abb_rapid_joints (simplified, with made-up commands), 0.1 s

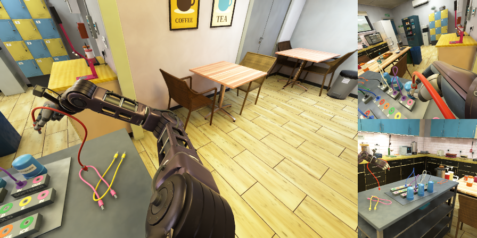R joints 39 65 -13 104 61 -63 80, 565 -335 315, 51 60 -61, 76 -64 0, 3, tips 13 28 104, 13 50 106, 6 38 53, -8 36 46, -19 35 43. Torso joints 721. Base. Head -78 37. Camera 66 -90 596, 16 -78 -61, -98 -20 0
MoveAbsJ [39.2,64.7,-12.8,104.4,60.5,-63.2,79.7], v10, fine, tool0;
g_MoveTo 2.7;
Set_thumb [12.6,28.3,104.3];
Set_index [13.1,49.7,105.8];
Set_middle [5.8,37.5,52.6];
Set_ring [-8.4,36.2,46.4];
Set_little [-18.9,35.3,42.9];
Set_torso [721.1];
Set_base [0.0,0.0,0.0];
Set_head [-78.2,37.1];

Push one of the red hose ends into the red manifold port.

MoveAbsJ [40.3,64.0,-13.6,104.3,59.8,-63.9,79.9], v150, fine, tool0;
g_MoveTo 0.0;
Set_thumb [15.5,41.9,99.3];
Set_index [15.1,36.2,100.7];
Set_ring [-8.5,36.6,47.2];
Set_little [-18.6,35.3,43.1];
Set_base [14.4,11.4,2.9];
